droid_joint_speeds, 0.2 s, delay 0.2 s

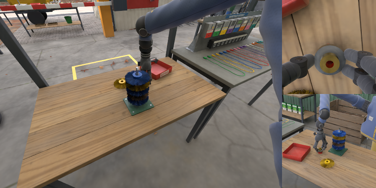R joints 120 18 -126 96 -61 25 -25, 808 -60 49, 0 0 -100, -98 -19 0, 47, tips 0 -36 176, 15 35 178, -15 34 178. Torso joints 463. Camera 141 -7 534, 73 -3 -68, -4 -100 0

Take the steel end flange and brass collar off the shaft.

[-0.02, 0.00, 0.00, 0.00, 0.01, -0.02, 0.00, 0.79, 0.000, 0.000, 0.000, 0.000, 0.000, 0.000, 0.000, 0.000, 0.000, 0.001]
